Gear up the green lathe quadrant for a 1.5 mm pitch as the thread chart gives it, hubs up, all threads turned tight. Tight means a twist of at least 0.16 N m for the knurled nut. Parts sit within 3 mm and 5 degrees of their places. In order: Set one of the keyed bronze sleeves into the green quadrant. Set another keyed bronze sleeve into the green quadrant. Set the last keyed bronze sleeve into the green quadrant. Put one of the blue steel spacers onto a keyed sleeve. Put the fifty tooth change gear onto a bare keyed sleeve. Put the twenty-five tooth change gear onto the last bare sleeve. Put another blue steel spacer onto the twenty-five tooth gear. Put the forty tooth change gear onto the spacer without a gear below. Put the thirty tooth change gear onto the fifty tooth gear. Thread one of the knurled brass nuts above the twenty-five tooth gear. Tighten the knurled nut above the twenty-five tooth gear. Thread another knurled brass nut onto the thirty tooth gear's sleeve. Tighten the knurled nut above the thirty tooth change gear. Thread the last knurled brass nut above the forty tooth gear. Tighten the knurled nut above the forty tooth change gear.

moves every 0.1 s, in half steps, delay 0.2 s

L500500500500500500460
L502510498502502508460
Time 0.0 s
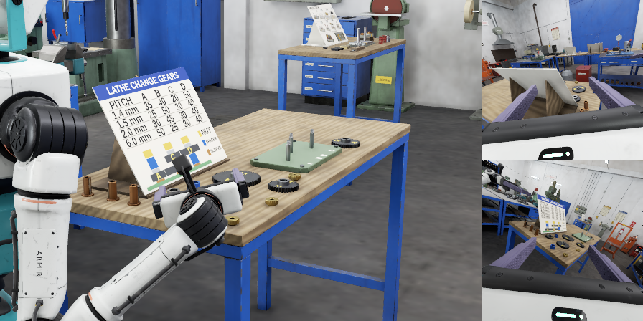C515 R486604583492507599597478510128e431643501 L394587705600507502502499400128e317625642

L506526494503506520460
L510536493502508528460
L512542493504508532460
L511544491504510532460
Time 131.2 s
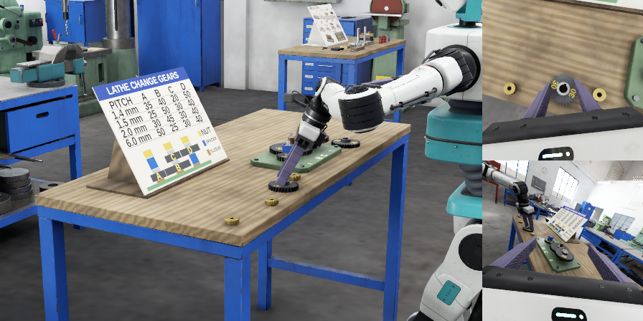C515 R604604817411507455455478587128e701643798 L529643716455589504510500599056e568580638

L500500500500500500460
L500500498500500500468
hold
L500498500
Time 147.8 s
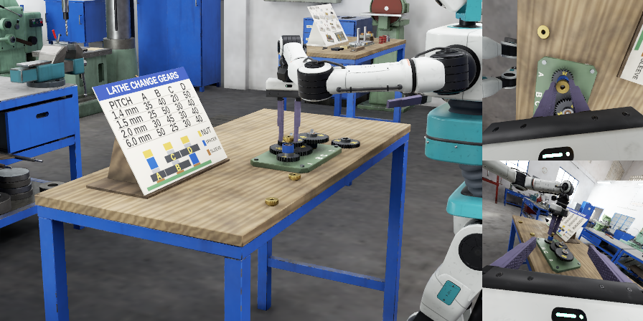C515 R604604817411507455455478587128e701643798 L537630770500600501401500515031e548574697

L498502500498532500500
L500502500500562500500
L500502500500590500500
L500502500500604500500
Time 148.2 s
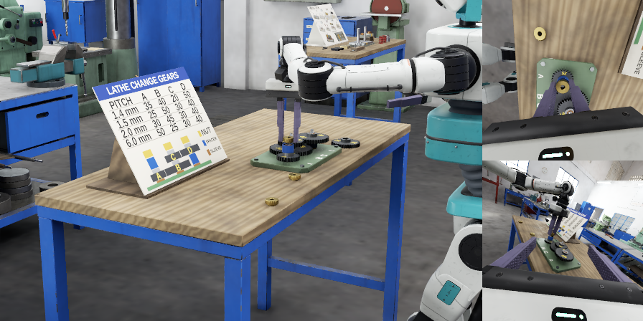C515 R604604817411507455455478587128e701643798 L537630770500600500405500532031e548574697

L500502500500606500500
L500502500500606500500
L500502500500606500500
L500502500500606500500
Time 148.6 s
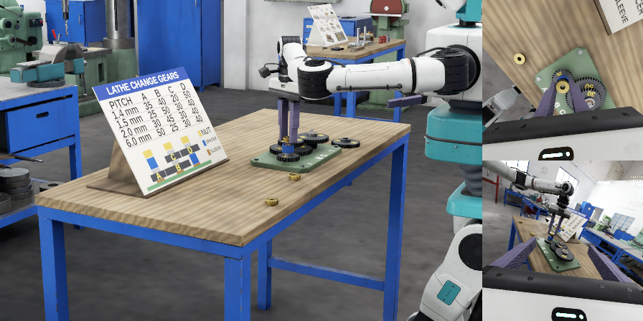C515 R604604817411507455455478587128e701643798 L537630770500600500455500589031e548573697

L500502500500606500500
L500502498500604500500
L500502498500604500500
L500502498500606500500
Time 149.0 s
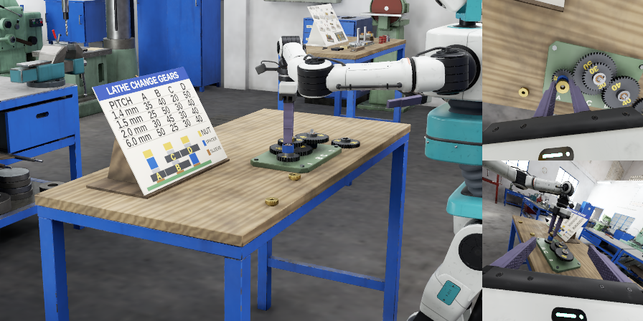C515 R604604817411507455455478587128e701643798 L536630771500600500533500595031e548572697

L500502498500606500500
L500502498500606500500
L500502498500606500500
L500502496500604500500
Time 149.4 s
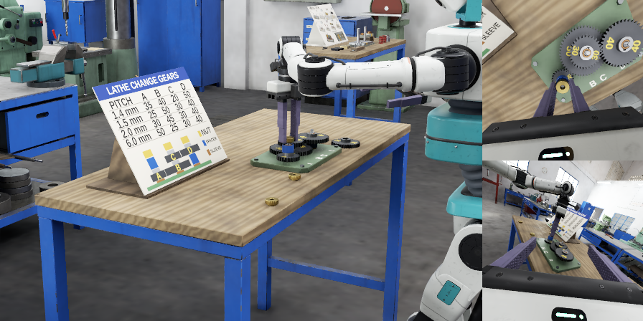C515 R604604817411507455455478587128e701643798 L537630771500600500591500543031e548571697

L498502496500604500500
L498502496500606500500
L498502496500606500500
L498502498500604500500
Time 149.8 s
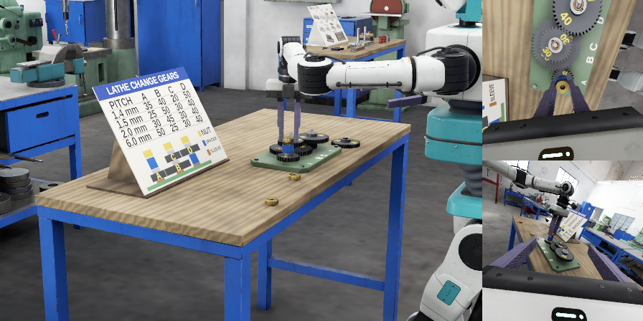C515 R604604817411507455455478587128e701643798 L537630771500600500594500465031e548571697

L498502498500604502500
L496502498500606502500
L496502498500606500500
L496502498500604500500
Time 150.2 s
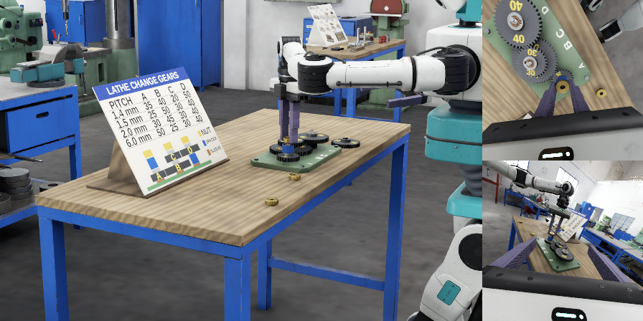C515 R604604817411507455455478587128e701643798 L537630771500600500540500408031e548570697

L496502498500604502500
L496502500500606502500
L496502500500606500500
L496502500500606500500
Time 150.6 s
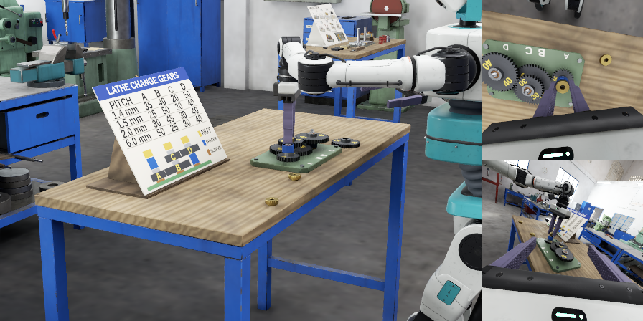C515 R604604817411507455455478587128e701643798 L537630770500600500453500412031e548570697

L496502500500598502510
L498502500500562500508
L498502500500524500500
hold
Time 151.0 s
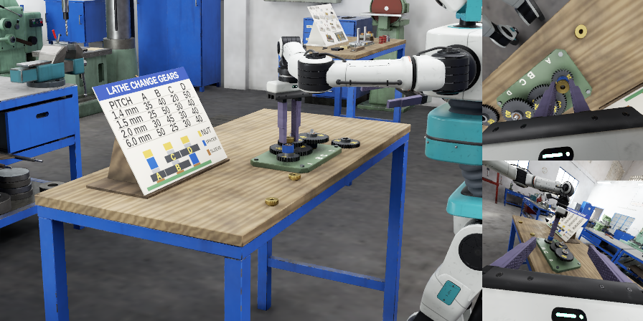C515 R604604817411507455455478587128e701643798 L537630770500600500410500457031e548570697

hold
hold
hold
hold
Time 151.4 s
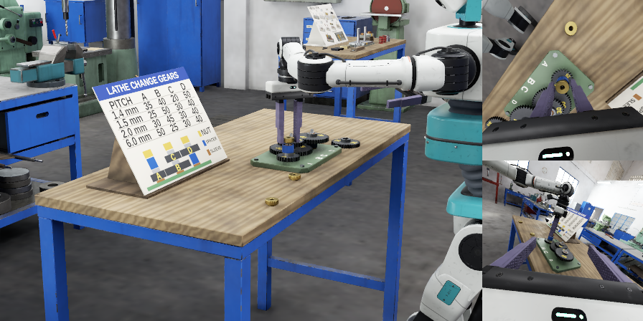C515 R604604817411507455455478587128e701643798 L537630770500600500408500462039e548570697

L500500500500458500500
L500500500500414500500
L500500500500398500500
L500500500500398500500
L500500500500398500500
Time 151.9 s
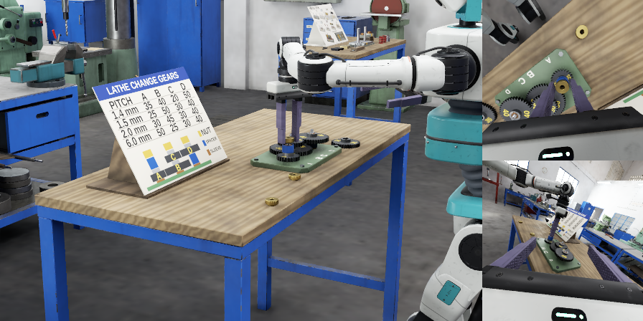C515 R604604817411507455455478587128e701643798 L537630770500600500431500428039e548570697

L500500502500398500500
L500500502500398500500
L500500500500398500500
L500500500500398500500
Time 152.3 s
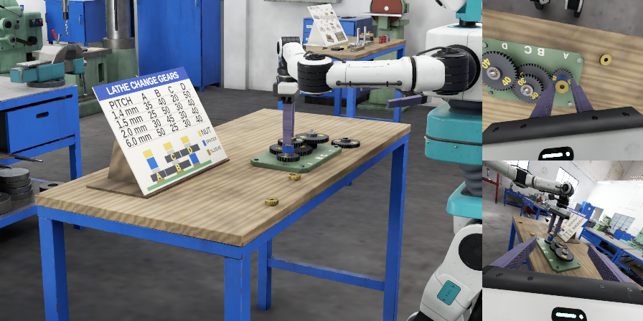C515 R604604817411507455455478587128e701643798 L537630771500600500501500400039e548571697

L500500500500398500500
L500500500500396500500
L500500500500396502500
L500500500500398502500
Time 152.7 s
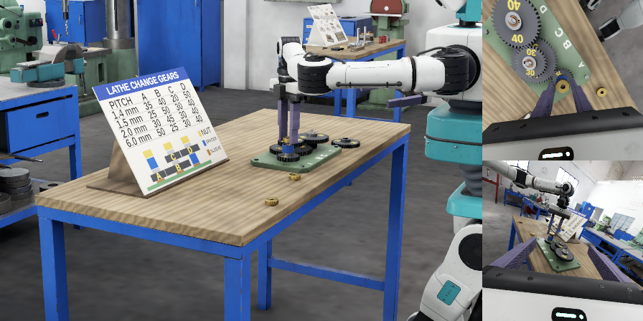C515 R604604817411507455455478587128e701643798 L537630771500600500578500437039e548571697

L500500500500398500500
L500500500500398500500
L500500500500398500500
L500500500502398500500
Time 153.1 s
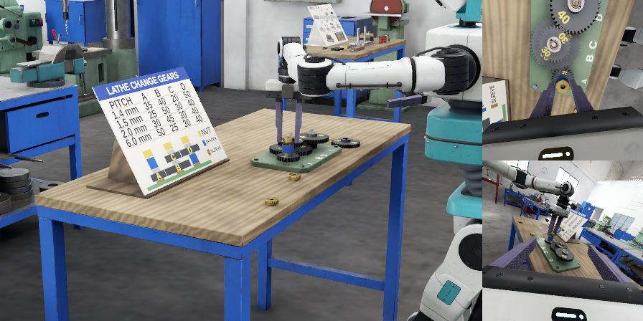C515 R604604817411507455455478587128e701643798 L536630770500600500600500510039e548572697

L500500500500398500500
L500500500500398500500
L500500500500398500500
L500500498500398500500
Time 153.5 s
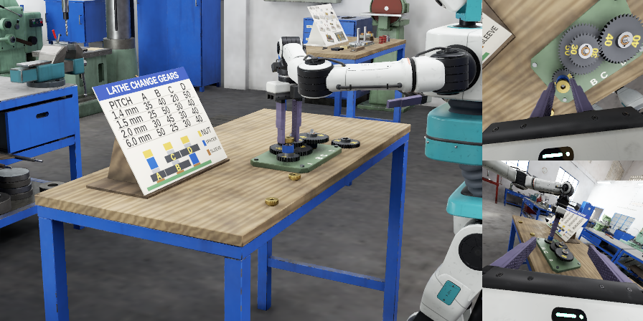C515 R604604817411507455455478587128e701643798 L537630771500600500571500570039e548573697

L500500500500398500500
L500500500500398500500
L500500500500396500500
L500500500498396500500e500496504
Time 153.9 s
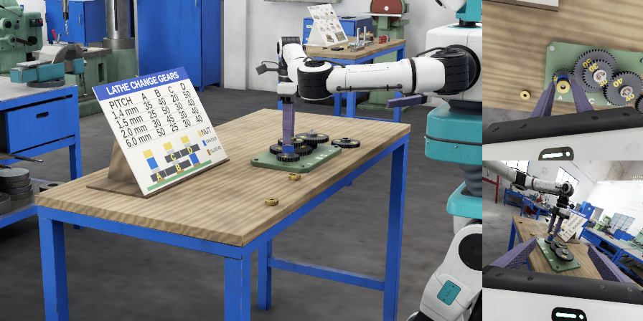C515 R604604817411507455455478587128e701643798 L537630770500600500502500600039e548574697

L500500500498404500481
L500500500500440500500
L500500500500476500500
hold
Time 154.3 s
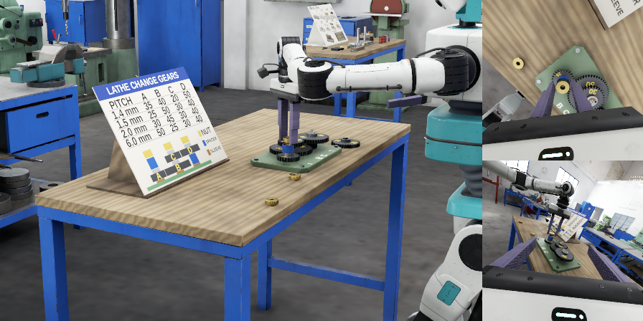C515 R604604817411507455455478587128e701643798 L537630771500600500435500576039e548574697

hold
hold
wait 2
L500500500500544500500
L500500500500588500500
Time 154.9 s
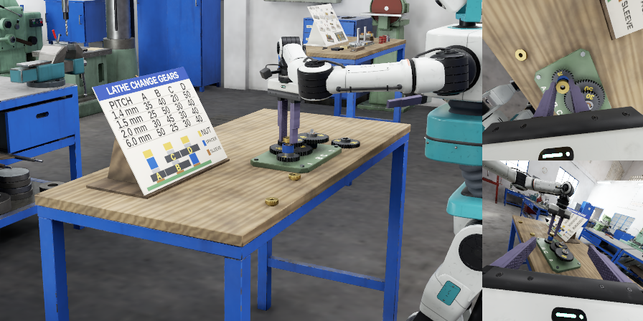C515 R604604817411507455455478587128e701643798 L537630770500600500431500572031e548574697

L500500500500602500500
L500500500500602500500
L500500500500602500500
L500500500500602500500
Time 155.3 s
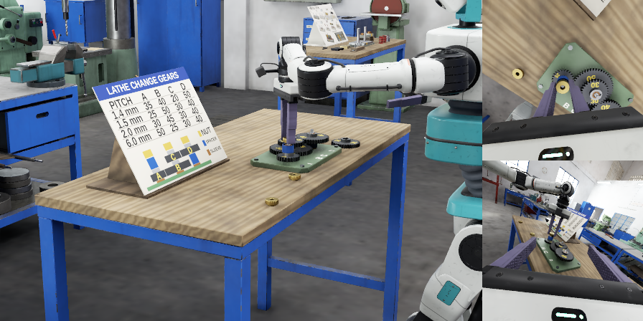C515 R604604817411507455455478587128e701643798 L536630771500600500486500599031e548573697

L500500498500602500500
L500500498500602500500
L500500498500602500500
L500500498500602500500
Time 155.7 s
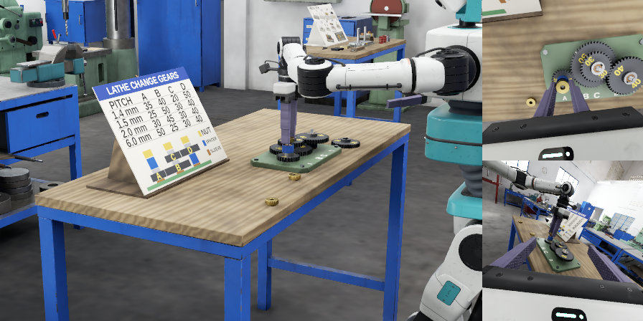C515 R604604817411507455455478587128e701643798 L536630771500600500559500581031e548572697

L500500498500602500500
L500500496500604500500
L500500496500604500500
L498500496500602500500
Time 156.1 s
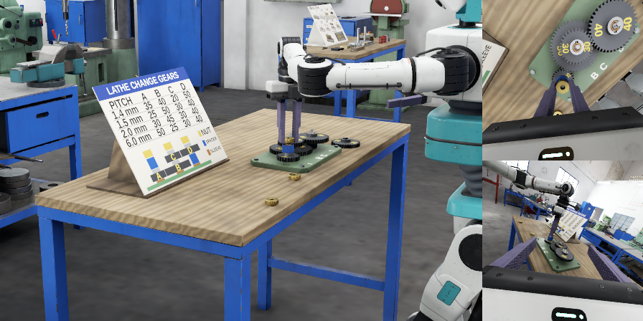C515 R604604817411507455455478587128e701643798 L537630771500600500599500516031e548572697

L498500496498602500500
L498500496498602500500
L498500496500602500500
L496500498500602500500
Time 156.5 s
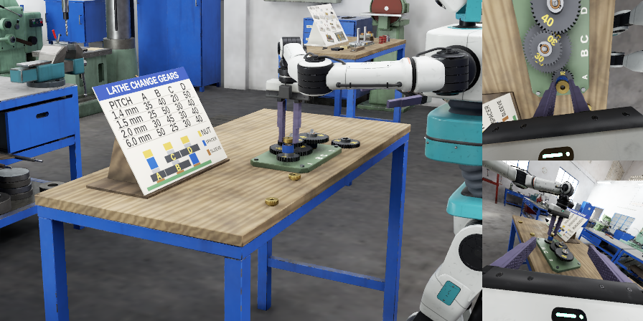C515 R604604817411507455455478587128e701643798 L537630771500600500581500442031e548571697

L496500498498602500500
L496500498500602502500
L496500498500602502500
L496500498500602502500
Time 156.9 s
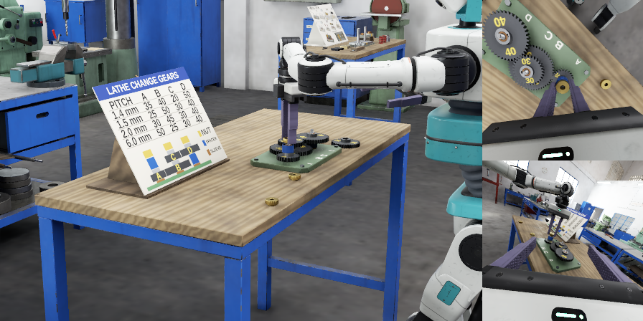C515 R604604817411507455455478587128e701643798 L537630771500600500517500401031e548571696

L496500500500602502500
L496500500500602502500
L496500500500602500500
L496500500500596502510
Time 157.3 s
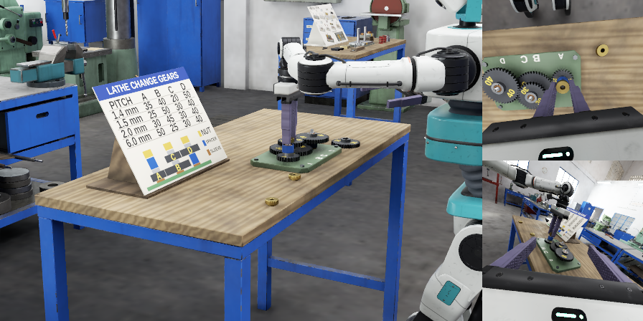C515 R604604817411507455455478587128e701643798 L537630770500600500443500418031e548570696

L496500500500562502508
L498500500500524500500
hold
hold
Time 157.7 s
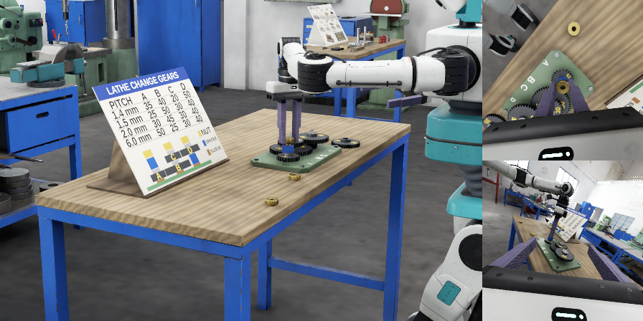C515 R604604817411507455455478587128e701643798 L537630770500600500408500461032e548570697

hold
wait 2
L500500502500458500500
L500500502500414500500
L500500500500398500500
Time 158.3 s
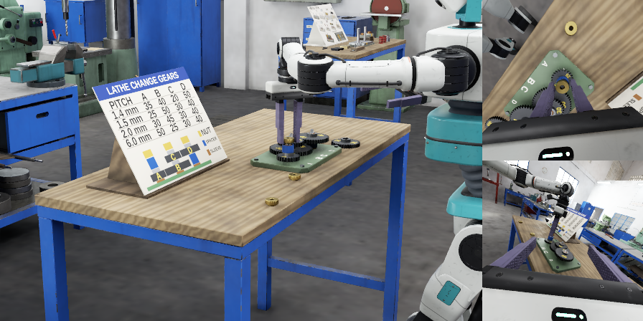C515 R604604817411507455455478587128e701643798 L537630770500600500409500458039e548570697

L500500498500398500500
L500500500500398500500
L500500500500398500500
L500500500500398500500
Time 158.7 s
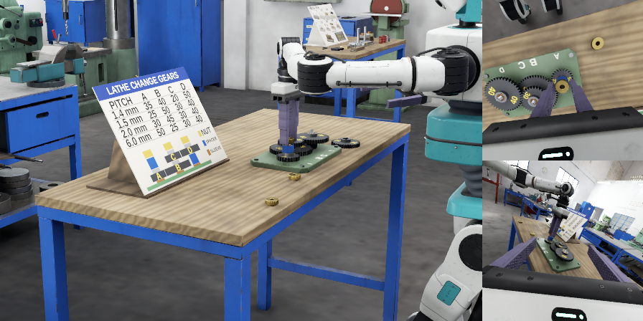C515 R604604817411507455455478587128e701643798 L537630770500600500463500407039e548571697

L500500500500396500500
L500500500500396500500
L500502500500398500500
L500502500500398500500
